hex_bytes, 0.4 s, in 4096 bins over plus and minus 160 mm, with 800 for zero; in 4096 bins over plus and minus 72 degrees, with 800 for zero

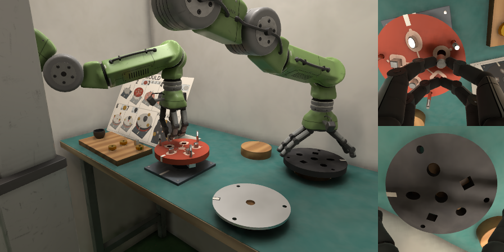R 383 350 768, 0 100 0, -100 0 7, 126, tips 19 -101 127, 18 102 129, -18 102 129, -18 -101 130. L -56 298 854, -1 100 0, -57 -1 82, 11, tips 18 13 146, 18 -14 146, -18 -6 143, -18 6 143. Base. Camera 406, -1 30 95, 100 2 0

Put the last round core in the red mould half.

7FD8047FE800800800000800800800800800800800800800800800800808803853800800800FFF800800800800800800800800800800800800800800800
